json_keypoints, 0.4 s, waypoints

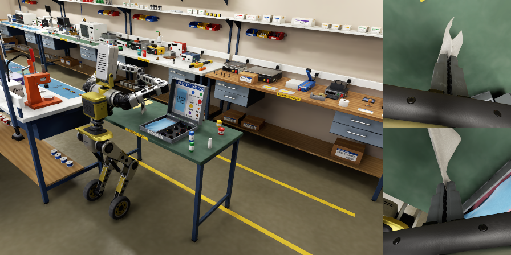R 338 -86 171, -3 -4 -100, 75 -66 0, 2. L 457 48 169, -4 -4 -100, 74 -67 0, 3. Base. Camera -1198 -1712 1019, 73 52 -44, 60 -80 5
{"right": {"points": [341.5, -81.2, 290.7, 329.4, -78.9, 170.8, 346.0, -93.7, 170.9]}, "left": {"points": [461.3, 52.2, 289.2, 465.2, 40.0, 169.4, 448.4, 55.2, 169.4]}, "base": [0.0, 0.0, 0.000]}

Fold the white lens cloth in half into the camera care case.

{"right": {"points": [341.5, -81.3, 290.6, 328.6, -78.5, 170.7, 346.6, -94.6, 170.9]}, "left": {"points": [461.4, 52.3, 289.1, 466.4, 39.5, 169.3, 447.7, 56.4, 169.3]}}
